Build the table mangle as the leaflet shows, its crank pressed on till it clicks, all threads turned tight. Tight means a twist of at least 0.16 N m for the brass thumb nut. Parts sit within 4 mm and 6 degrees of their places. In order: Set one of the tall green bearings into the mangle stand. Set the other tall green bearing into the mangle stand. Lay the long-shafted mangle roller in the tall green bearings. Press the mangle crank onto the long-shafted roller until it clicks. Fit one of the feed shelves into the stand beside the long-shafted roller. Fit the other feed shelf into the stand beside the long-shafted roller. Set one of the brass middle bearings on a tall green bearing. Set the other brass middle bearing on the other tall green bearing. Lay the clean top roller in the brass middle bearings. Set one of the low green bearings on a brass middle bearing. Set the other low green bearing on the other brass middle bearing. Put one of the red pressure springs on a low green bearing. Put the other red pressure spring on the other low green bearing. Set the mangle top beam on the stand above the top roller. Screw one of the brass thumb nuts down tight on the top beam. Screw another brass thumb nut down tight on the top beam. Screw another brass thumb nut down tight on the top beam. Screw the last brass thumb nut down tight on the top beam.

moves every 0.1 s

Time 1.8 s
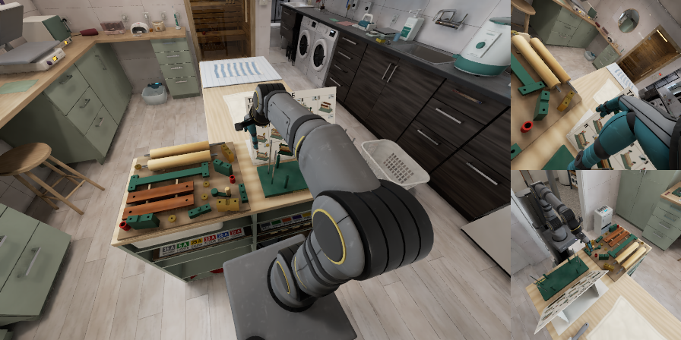C550 R494593367500600500467500594080t513490603i518589604m503590605e527542268 E481550

R500500501
B501504499
B503514496
B505527492
R497500500 B508540488
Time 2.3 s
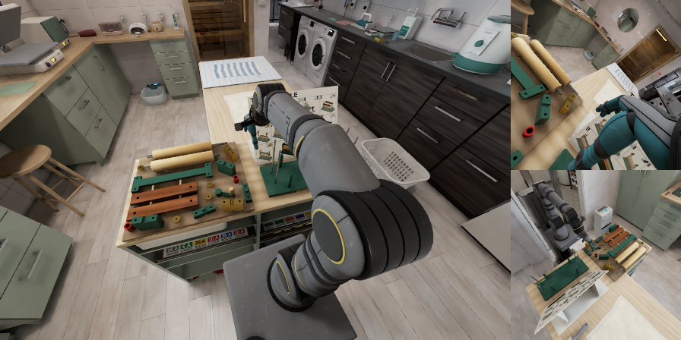C550 R494593367500600500467500594080t513490603i518589604m503590605e528542268 E481550

B510550485
B512558483
B513561482
B513561482
B512558483
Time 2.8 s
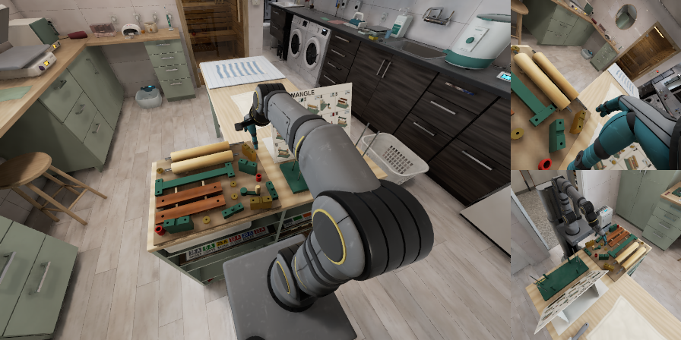C550 R494593367500600500467500594080t513490603i518589604m503590605e530542268 E481550

B511552485
B509542487
B506530491
B503517495
hold
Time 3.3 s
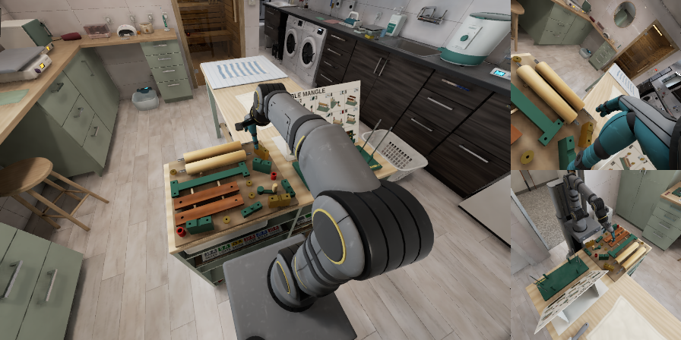C550 R495593367500600500467500594080t513490603i518589604m503590605e528542268 E481550

hold
hold
hold
hold
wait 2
R500498501
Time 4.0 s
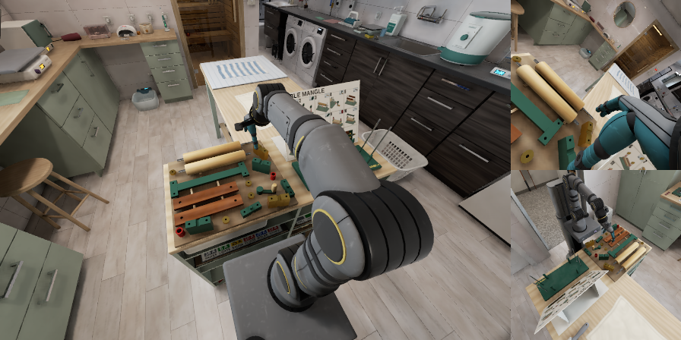C550 R494593367500600500467500594080t513490603i518589604m503590605e527542268 E481550

R500491501e500491500
R500482501e500482500
R501474500e500475500
R501471500e500475500
R501472501e500476500
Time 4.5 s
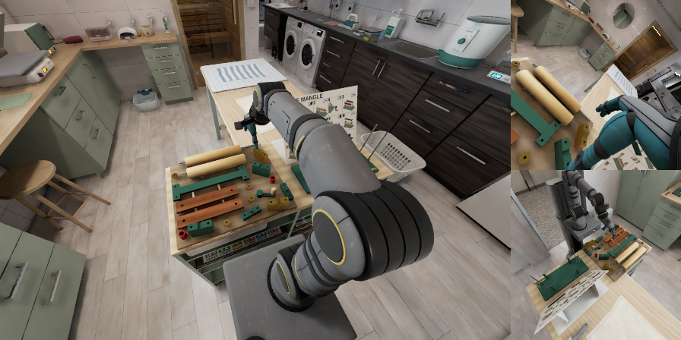C550 R494592367500600500467500594080t513490603i518589604m503590605e527542268 E481550

R500475501e500476500
R500481501e500476500
R500489501e500482500
hold
hold
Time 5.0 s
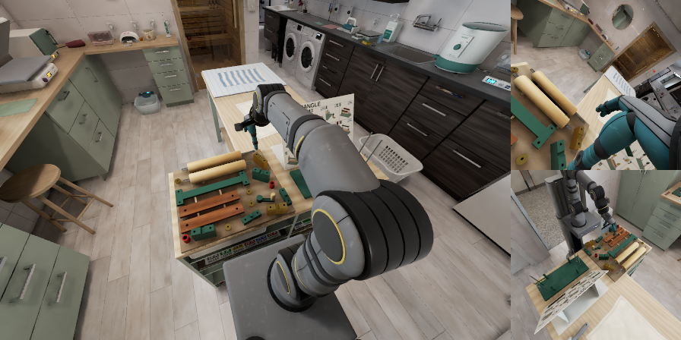C550 R494593367500600500467500594080t513490603i518589604m503590605e527542268 E481550

hold
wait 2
E504502
E516506
E527510
E526509
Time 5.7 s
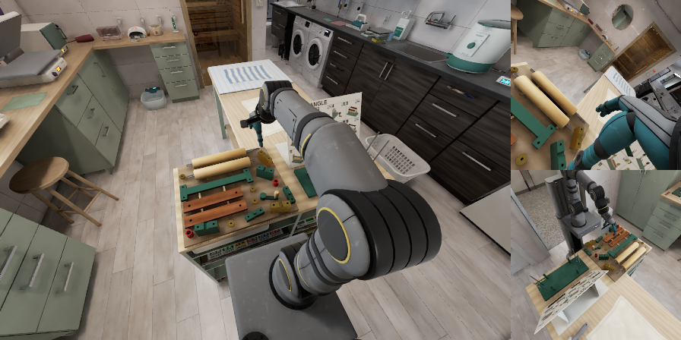C551 R501592367500600500472500596080t513490603i518589604m503590605e529542267 E484551

hold
hold
hold
hold
hold
hold
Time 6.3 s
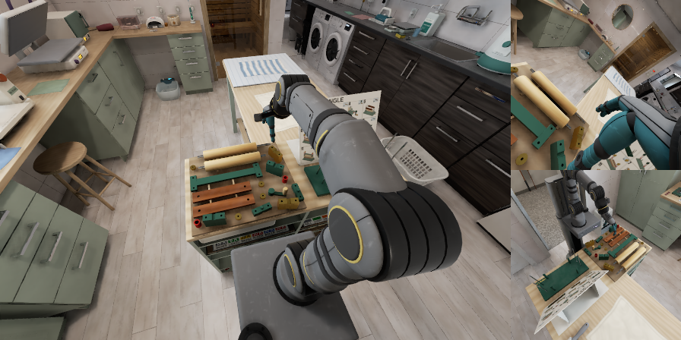C552 R509592367500600500477500597080t513490603i518589604m503590605e531541265 E487552

R508509497501504505500t500501500i500499500m500499500
R517520494502509510500t500506501i500494501m500493500
R527532491504515516500t500511501i500488501m500488500
R533540491505518520500t500515501i500486501m500488500
R536547495505520524500t500513500i500488500m500488500
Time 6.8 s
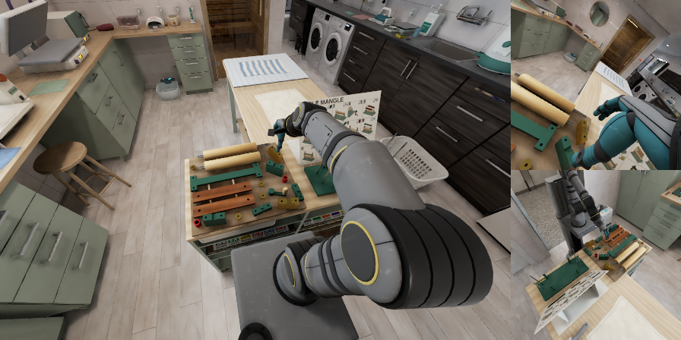C552 R518604364479598507497492600062t513502605i518576606m503578605e533542260 E487552

R535550500504519525500t500511500i500489500m500488500
R525546507503517522500t500504500i500498500m500498500
R514541512502514518500t501518498i500489499m500493499
R506538514501512515500t500504500i500497500m500496500
R502538515501511516500t500510499i500493499m500495499
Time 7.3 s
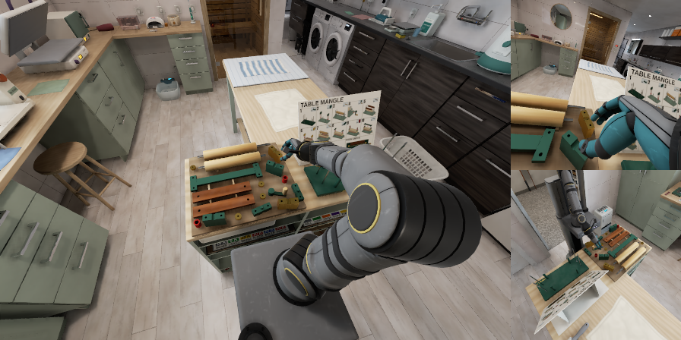C552 R525624368452586518523492597037t513516604i518565605m503568605e537542269 E487552

R498539518502513519500t500496500i500501500m500498500e442507561
R495539520504514522500
R492540519504514522500
R493537514503512519500
R495526508502508513500i500501500
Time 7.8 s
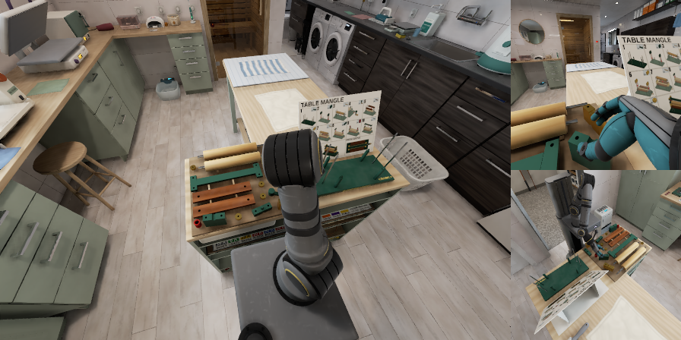C552 R522641375433567532542499591040t513513604i518565605m503566605e513550297 E487552

R497513504501504507500
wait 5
R501499501
hold
hold
hold
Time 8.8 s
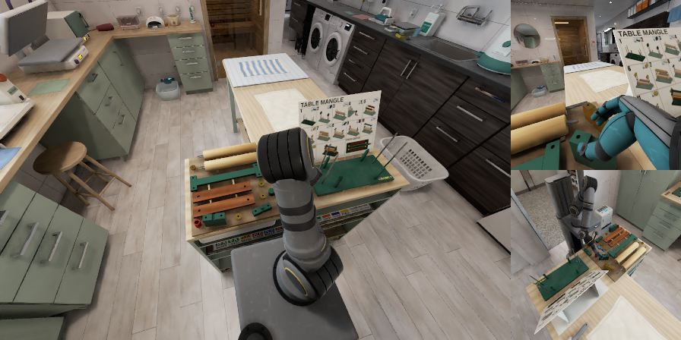C552 R521643376431564534544500590040t513513604i518566605m503566605e511553301 E487552

R501510500t500504500i500496500m500497500
R501520500t500505500i500495500m500496500
R501525500500501500500m500496500
R500522500t500504500i500495500m500496500
R501514500t500503500i500496500m500496500
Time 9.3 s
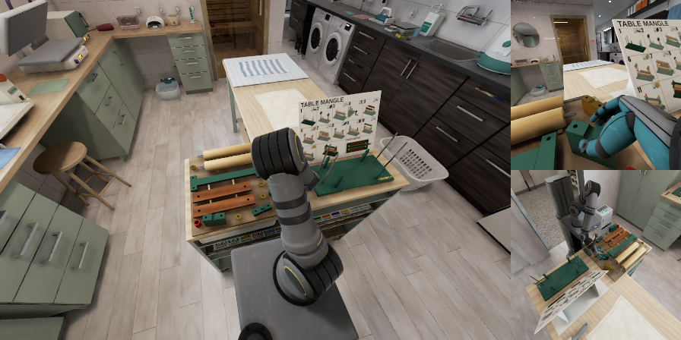C552 R521650376431564534545500590031t513518604i518561605m504562605e508559307 E487552

Ri500496500m500496500
Rt499503500i500496500m500496500
Ri500496500m500496500
Rt500503500i500496500m500496500
Rt500503500i500495500m500496500
R500500500t500499500i500501500m500496500
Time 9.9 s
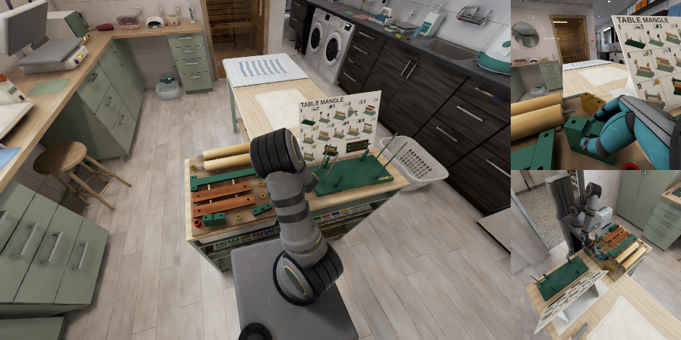C552 R521652376431564534545500589021t513521604i518555606m504555605e508560309 E487552

Rt500503500i500498500m500499500
Rt501511498i500493498m500498499
R500497500t502519495i499488496m500496498
R501485501t502520494i499487496m500495498
R503470501t502521493i499486495m500493497
R513456503500503500500
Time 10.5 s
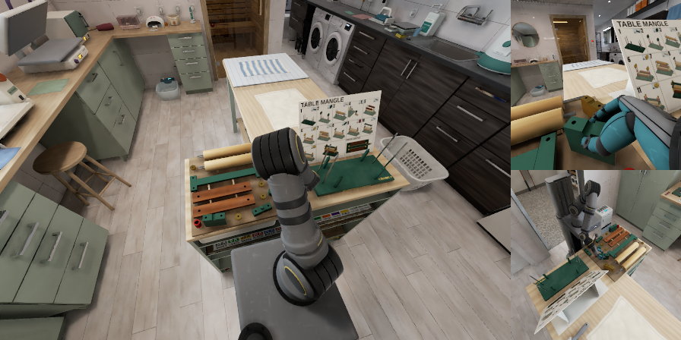C552 R522647376431564534545500589019t512523604i517554605m503555605e510557305 E487552

R527449506500506500500
R540450509500509500500
R549455511500511500500
R553459512500512500500
R554460513500512500500
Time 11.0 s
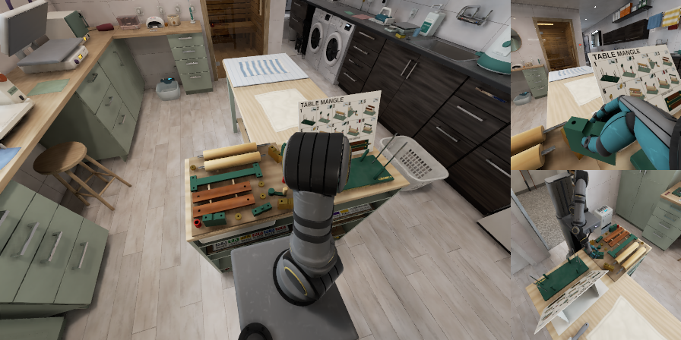C552 R539626380437564543557500582019t512523604i517554605m503555605e521546291 E487552

R553460513500512500500
R553460512500513500500e508497495
R553460512501513500500e504500500
R553461512501513500500
R554463511500513500500
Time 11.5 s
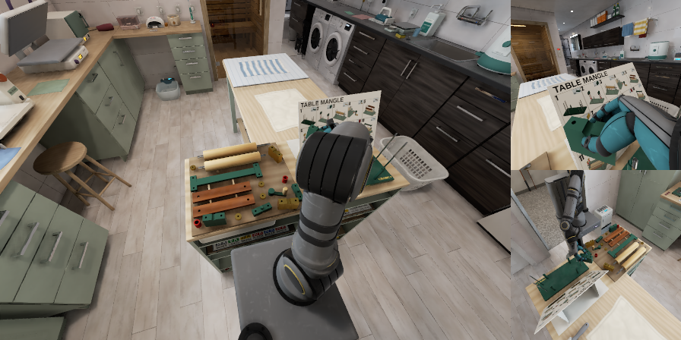C552 R564608386446564555572500570019t512523604i517554605m503555605e525545289 E487552

R556465509500513500500
R559470506500513500500
R561476503500513500500
R563483499500513500500
R565489495501513500500e515516529
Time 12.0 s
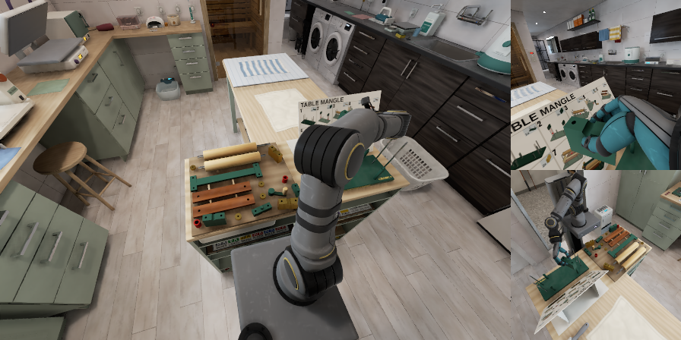C552 R588596389457564563583501556019t512523604i517554605m503555605e528549299 E487552

R566494491501513500500e519517528
R566498490501513500500
R565499489500513500500
R565500489500513500500
R565499489500513499500
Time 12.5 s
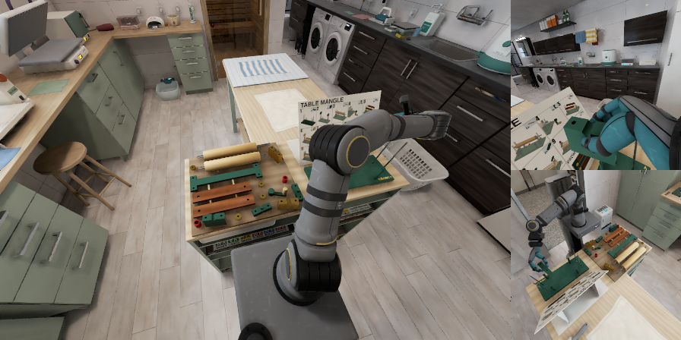C552 R622595385472564571593501536019t512523604i517554605m503555605e539558310 E487552

R563500489501512499500
R553503491501510500500e532523510
R539507493501508500500
R521507497
R509505499t504520494
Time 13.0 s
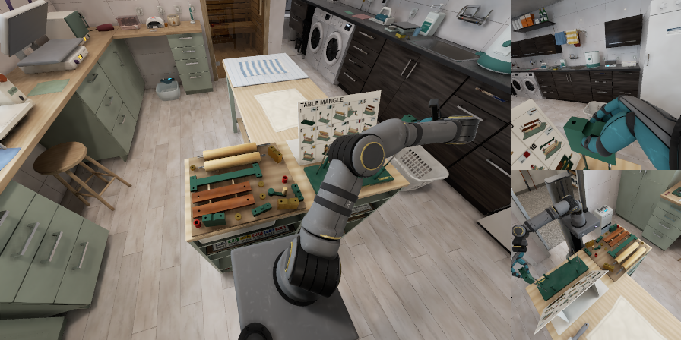C552 R644597381482564575597501522019t512523604i517554605m503555605e552567314 E487552

hold
hold
hold
hold
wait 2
R498499499
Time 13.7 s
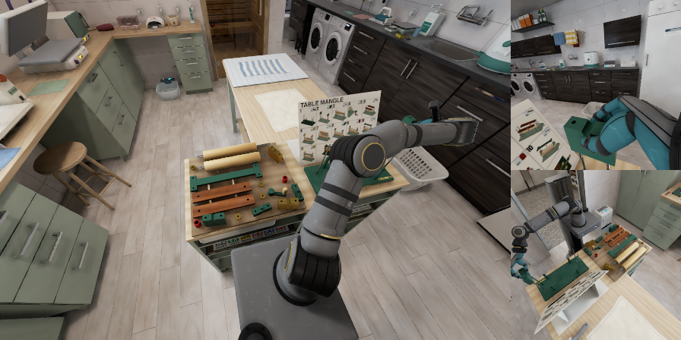C552 R645598381483564575598500522019t512523604i517554605m503554605e553567314 E487552

hold
hold
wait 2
R499501500
R499503501
R498504501
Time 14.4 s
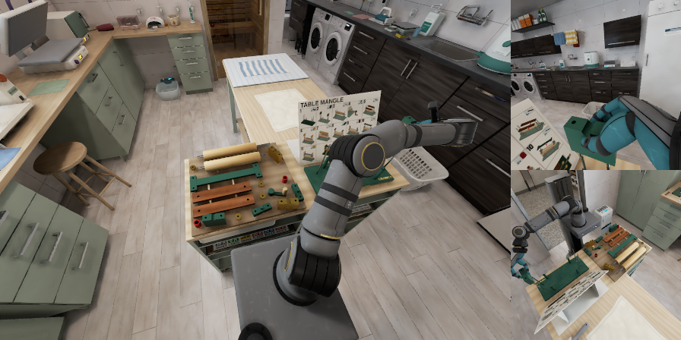C552 R645598381483564575598500522019t512523604i517554605m503554605e553567314 E487552

R498505501
R498505500
R498505500
R499504500
R499504500
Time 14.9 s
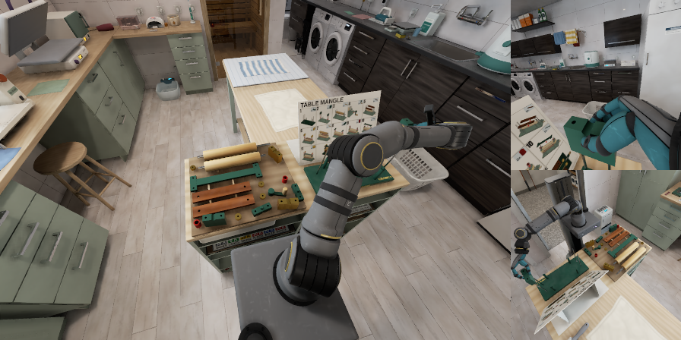C552 R644601381483564575598500522019t512523604i517554605m503554605e552567315 E487552

R500505500
R500505500
hold
hold
hold
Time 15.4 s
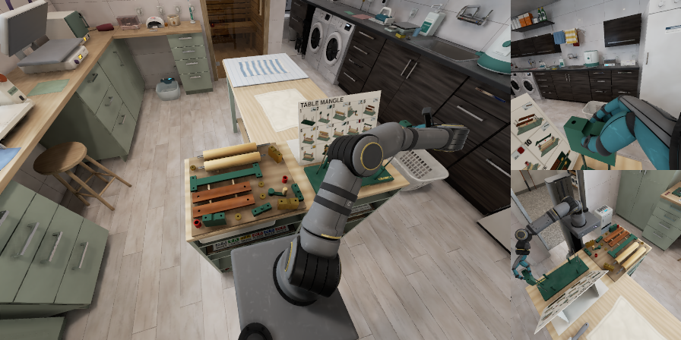C552 R644603381483564575598500522019t512523604i517554605m503554605e552567315 E487552

R499507500
R499514500
R499514500
hold
hold
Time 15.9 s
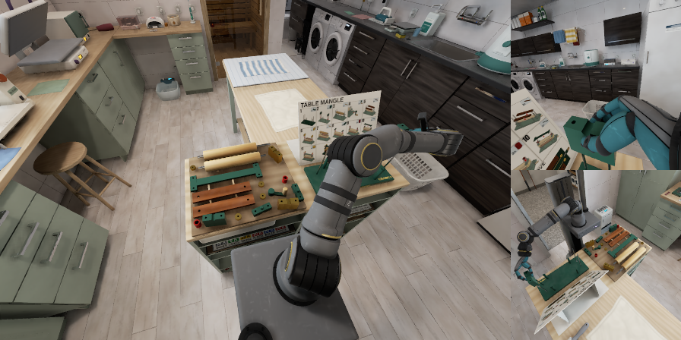C552 R644607381483564575598500522019t513523604i517554605m503554605e553568315 E487552

hold
hold
R500511500
R500525500
R500538500e503513508
R500543499
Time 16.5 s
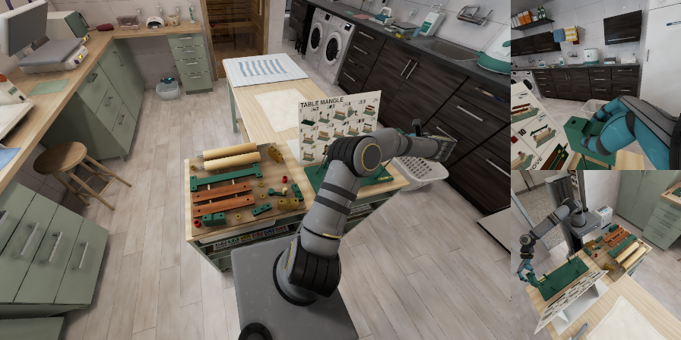C552 R644613381483564575598500522019t513523604i517554605m503554605e553570317 E487552

R499546500
R499547499
R499547500
R499546500t502520493m500494499
R500542500
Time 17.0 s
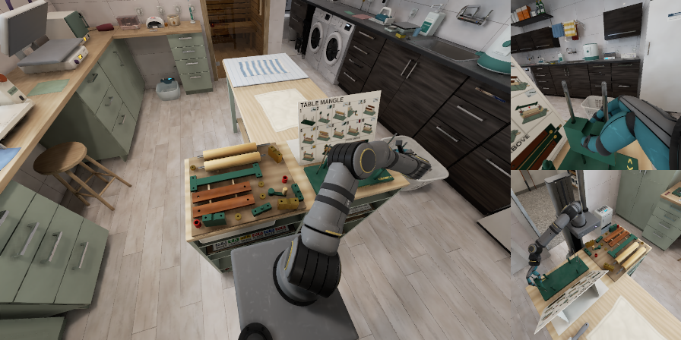C552 R644635381483564575598500522019t513523604i517554605m503554605e557579320 E487552

R499535500e505520507
R499526500
R499517500
R499509500
Rm501493497
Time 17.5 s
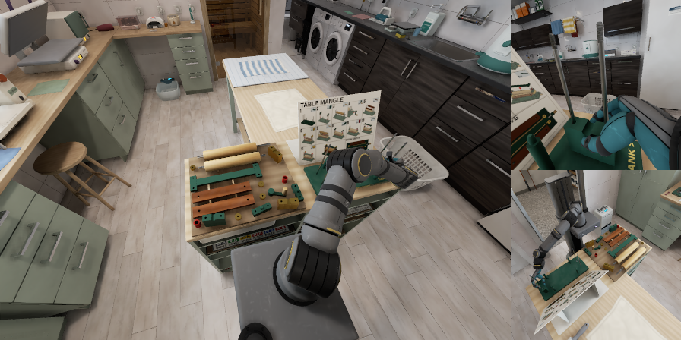C552 R644649381483564575598500522018t512523604i517554605m503555606e559586322 E487552

hold
hold
Rt502515495i500490497m500495498
Rt500505499i500496499m500498500
Rt500499500i500501500m500501500
Rt500499500i500501500m500501500
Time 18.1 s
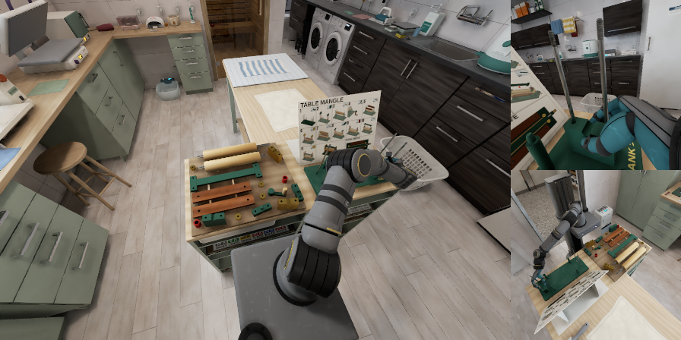C552 R644649381483564575598500522021t512521605i517555606m503556606e559586322 E487552

Rt500499500i500502500m500502500
Rt500498500i500502500m500502500
R500500500t500495500i500506500m500506500
Rt501491500i500510500m500509500
Rt501493500i500508500
hold
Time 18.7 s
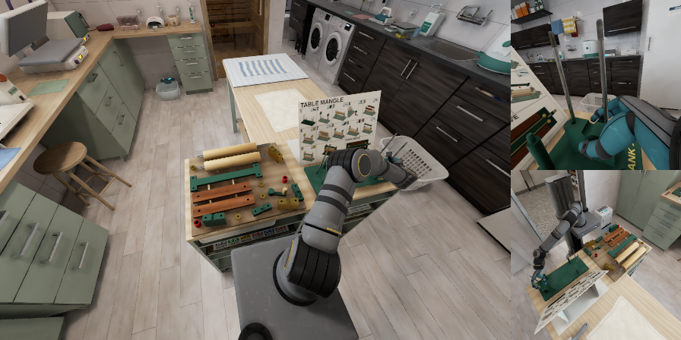C552 R644649381483564575598500522038t512514605i517565606m503564606e559586322 E487552

hold
hold
R500498498
R502490489
R504480477
R504469462
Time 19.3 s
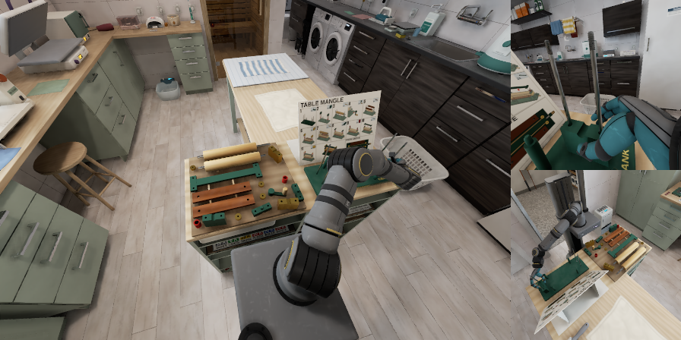C552 R645646377483564575598500522041t513513604i517566606m503566606e559583321 E487552

R498464453500499500500
R481470452499492500500
R461481458499484500500e487471487
R445491464499479500500e485475489
R437497468499477500500
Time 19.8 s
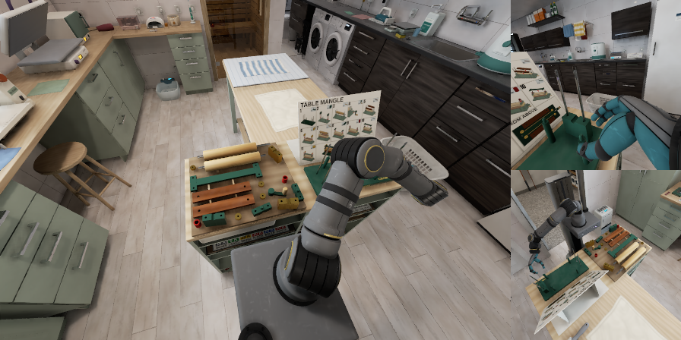C552 R637635359475564572594500533041t513513604i517566606m503566606e554569315 E487552

R434499469498477500500
R433500470498477499500
R432500470499476499500e483480487
R432499471499476500500e483482487
R431500475498476500500e481483487
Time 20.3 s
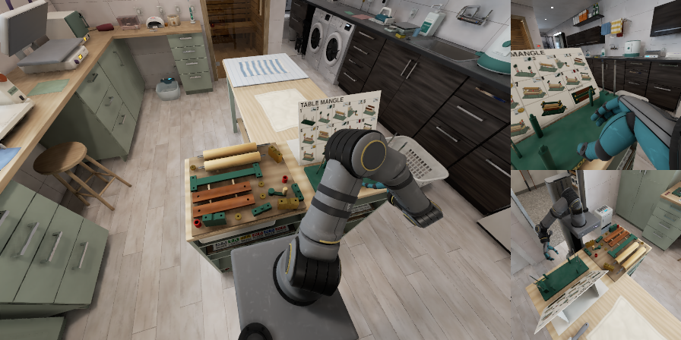C552 R603635343451566557575499566041t513513604i517566606m503566606e546559309 E487552

R429500480498476500500e478482485
R427501489499475499500e475482484
R426500499499475499500e472483481
R427501510499475499500e471484480
R428501518499476499500e472487480
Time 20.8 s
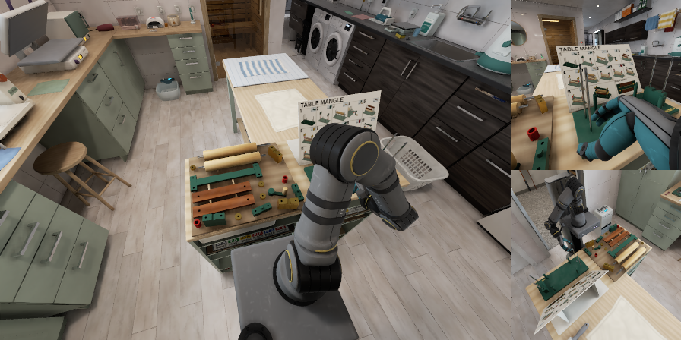C552 R573635338436568537549499587041t513513604i517566606m503566606e534550301 E487552

R428502523499477499500e475489481
R428501525499477499500e477491482
R428502526500477499500e481494485
R429502526500478499500e482498490
R430502527500478499500
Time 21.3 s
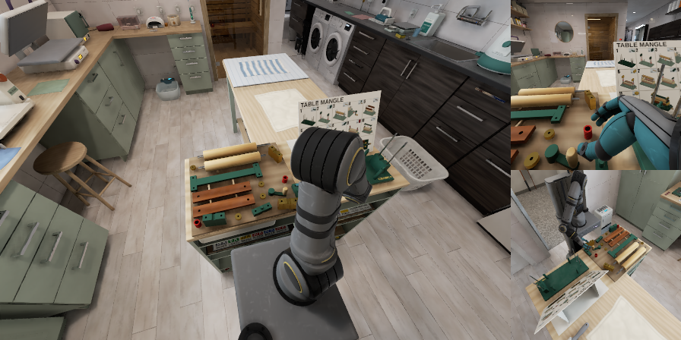C552 R536636348429570508511500599041t513513604i517566606m503566606e524547293 E487552

R433501526500479499500
R443501522500482499500
R456500517500487500500
R474500510500492500500
hold
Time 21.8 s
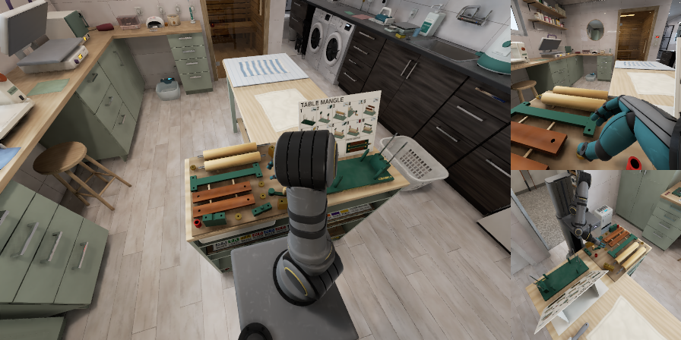C552 R513636356430571489485500599041t513513604i517566606m503566606e517548295 E487552

hold
hold
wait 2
R501500501
R502500501
hold
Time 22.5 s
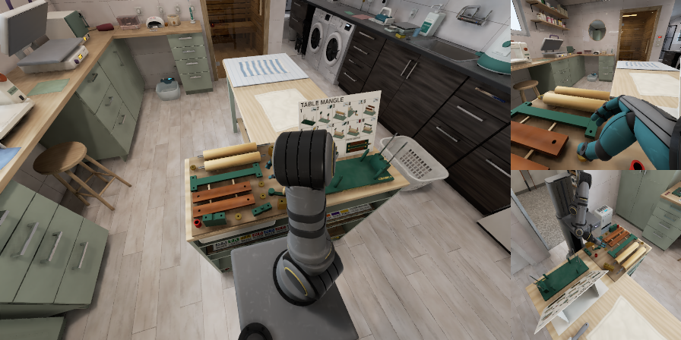C552 R512636357430571489485500599041t513513604i517566606m503566606e517548295 E487552

hold
hold
hold
B496506500
B488517500
B479529500
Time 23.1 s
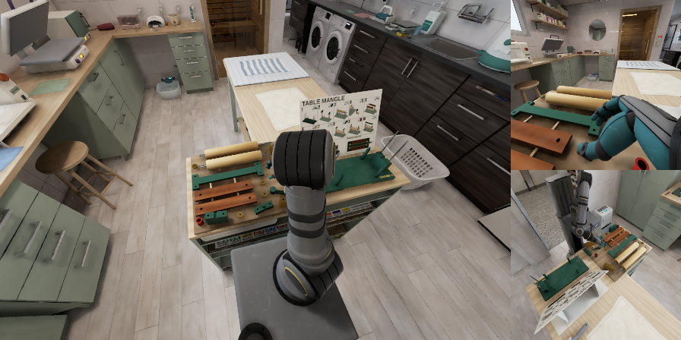C552 R512637356430570489485500599041t513513604i517566606m503566606e517549296 E487552

B472539500
B468546500
B465549500
B465550500
B467547500
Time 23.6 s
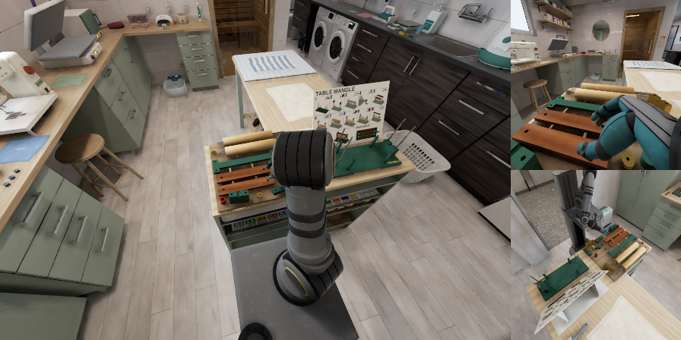C552 R512636357430571489485500599041t513513604i517566606m503566606e519548298 E487552

B471541500
B477532500
B484522500
B493510500
hold
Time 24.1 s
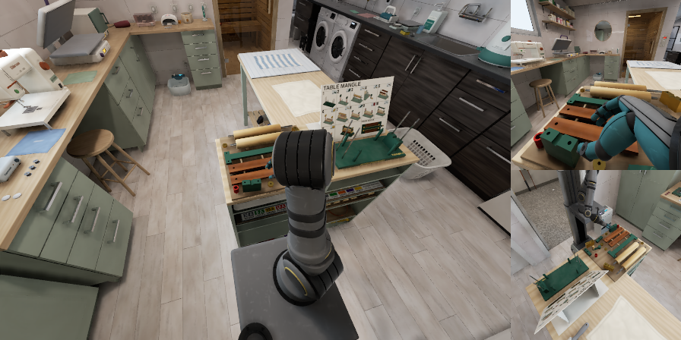C552 R513636357430571489485500599041t513513604i517566606m503566606e518548296 E487552

R502501503
hold
hold
hold
hold
R491500507
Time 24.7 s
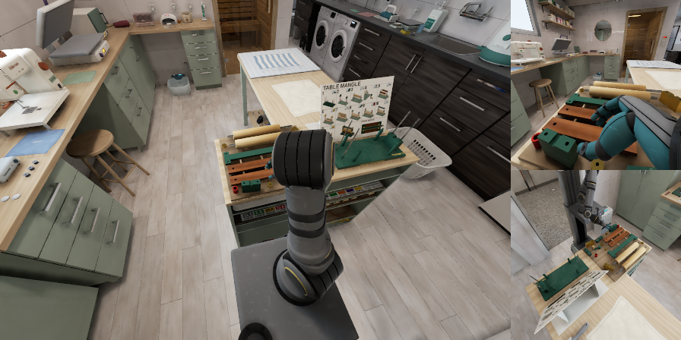C552 R512637357430571489485500599041t513513604i517566606m503566606e517549295 E487552

R480501512
R465505511
R457509502
R460512487
R471512477
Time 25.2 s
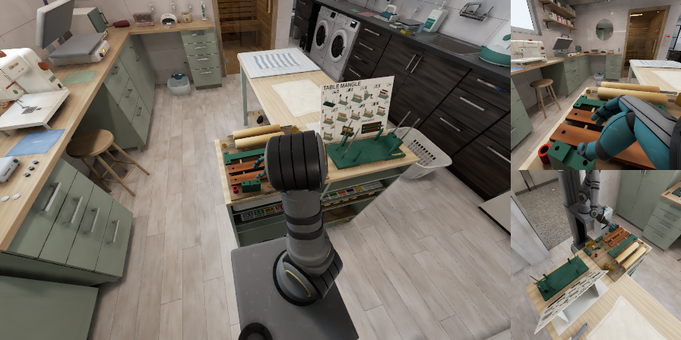C552 R500639359430571489485500599041t513513604i517566606m503566606e514548293 E487552

R484509479
R493505488
hold
hold
hold
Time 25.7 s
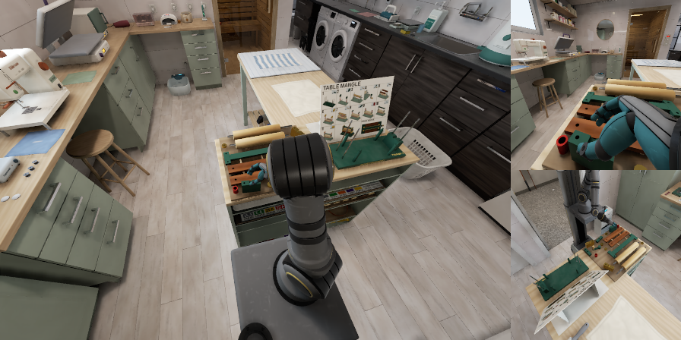C552 R493642353430571489485500599041t513513604i517566606m503566606e514547291 E487552

R501512500500501500500t500503500i500496500m500496500
R502524499t500506500i500494500m500494500
R502529499
R501524500t500505500i500494500m500494500e481519522
R501514500t500504500i500494500m500494500
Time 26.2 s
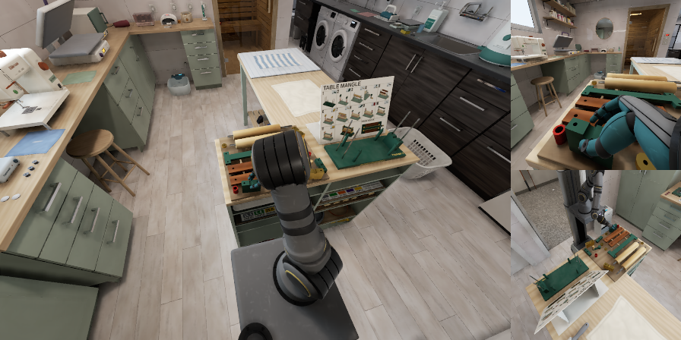C552 R494650352430571490486500599030t513517605i517561606m503561606e508553299 E487552

Rt500504500i500494500m500494500
Rt500504500i500493500m500494500
Rt500505500m500494500
R500500500t500503499i500496499m500498499
Rt501511497i500493497m500496498
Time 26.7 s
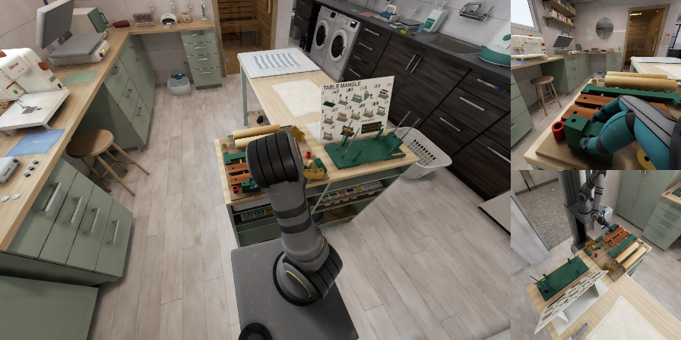C552 R494652352430571490486500599021t513520605i518554606m503554606e506554300 E487552

Rt501519494i500488496m500494497
Rt502522493i500487495m501493497
Ri499486495m501492497
R501498501
R504486502
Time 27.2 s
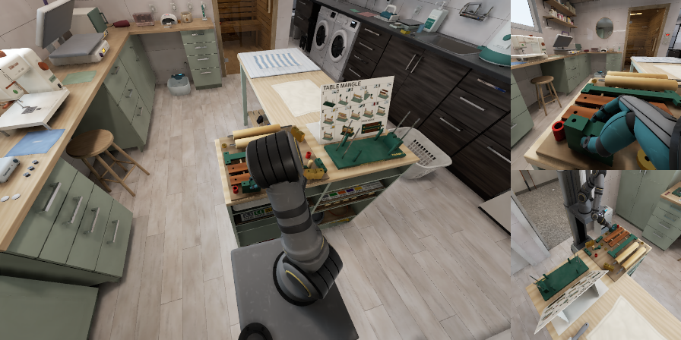C552 R494652352430571490486500599019t513522604i517553605m504553606e506554300 E487552

R510474505500502500500
R525468510500509500500
R541470516500516500500
R552472522500521500500
R557473524500522500500
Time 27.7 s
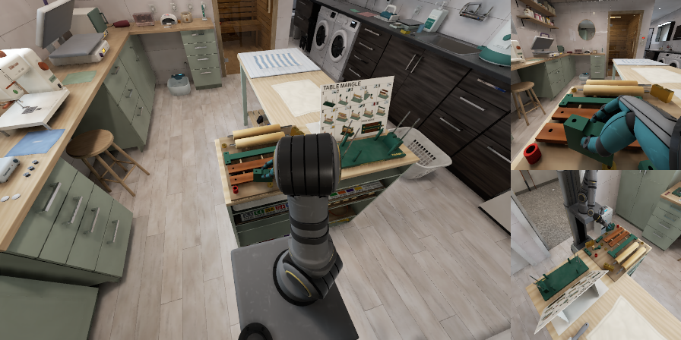C552 R506640358430571501502500600019t513522604i517553605m504553606e517547291 E487552

R558473525500522500500
R558473524500522500500e516494488
R557473524500522500500e512495490
R557473524500522500500e509497493
R557473525501523500500e508498496
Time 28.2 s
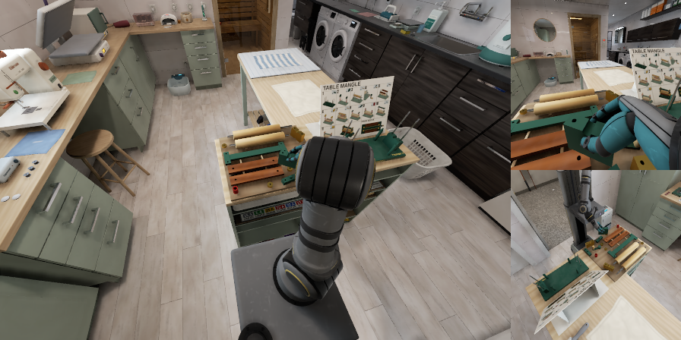C552 R536627371435571528539500592019t513522604i517553605m504553606e524544285 E487552

R557473525501523500500e504500500
R557473525500522500500e500502506
R557473525500522500500
R557473525500522500500
R556473525500522499500
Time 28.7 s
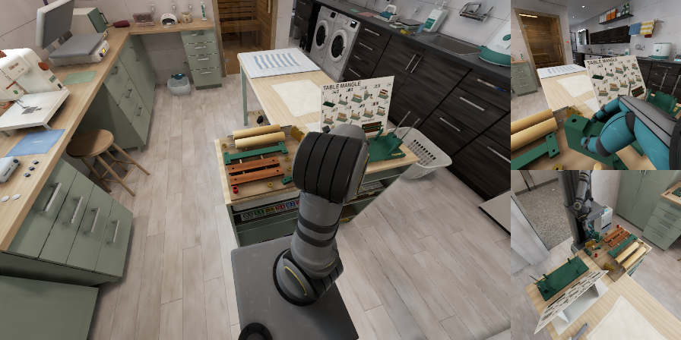C552 R560616381447570547566501575019t513522604i517553605m504553606e524545289 E487552

R555473526500522499500
R556473526500523500500
R556474526501523500500e494518534
R556474526501522500500e496522538
R555474526501522499500e500526540
